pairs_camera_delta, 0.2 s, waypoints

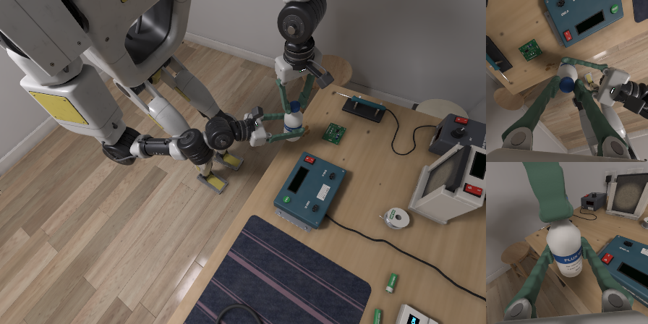R 167 -121 744, 95 -15 28, 28 83 -48, 50. L 147 -163 660, 14 46 87, -93 37 -5, 30. Camera 739, -14 -47 -87

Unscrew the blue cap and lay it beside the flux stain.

R: position x=+0 y=+0 z=-1 rotation rx=-0.1 ry=-0.1 rz=+0.1 grip=-5 | L: position x=+0 y=-2 z=-4 rotation rx=+0.0 ry=+0.0 rz=+0.2 grip=-9
